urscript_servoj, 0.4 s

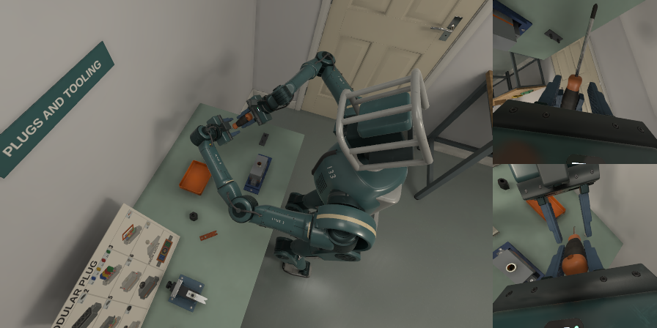R joints 96 55 -84 126 -117 70 16, 491 -146 247, 66 24 -71, 69 -56 45, 33. L joints 76 2 -58 53 -69 80 83, 522 -123 227, -29 -79 -54, 70 -56 44, 50. Torso joints 382. Base. Camera 257 521 1096, 15 -48 -86, -94 -33 2
servoj([1.6681, 0.9648, -1.4668, 2.2062, -2.0449, 1.2146, 0.2857]) # right
rq_move(179) # right
servoj([1.3247, 0.0426, -1.0082, 0.9204, -1.2004, 1.4041, 1.4501]) # left
rq_move(138) # left
set_torso([0.382])
set_base([0.000, 0.000, 0.0000])

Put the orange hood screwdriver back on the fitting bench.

servoj([1.6679, 0.9656, -1.4664, 2.2071, -2.0457, 1.2137, 0.2859]) # right
rq_move(255) # right
servoj([1.3107, 0.0257, -1.0207, 0.9286, -1.2118, 1.3771, 1.4556]) # left
set_base([0.000, 0.000, 0.0005])
